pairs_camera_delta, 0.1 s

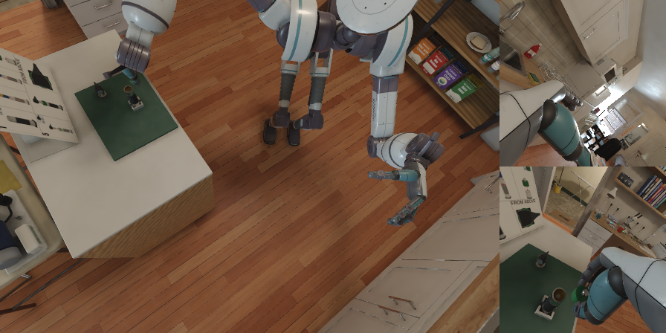R -459 -353 1029, -11 33 94, -52 -82 23, 30, tips 22 31 153, 30 83 154, 6 81 154. L 398 88 771, -96 24 -14, -27 -88 39, 119, tips 21 13 152, 30 -130 154, 6 -130 154. Base. Camera 1070, 11 -32 -94

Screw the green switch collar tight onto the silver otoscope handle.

R: position x=-3 y=+3 z=+0 grip=-15 thumb thumb_x=+1 thumb_y=+14 thumb_z=-3 index index_x=+0 index_y=-10 index_z=-2 middle middle_x=+0 middle_y=-2 middle_z=-1 | L: position x=+0 y=+0 z=+0 | base forward=+0 left=+0 turn_left=+0.0
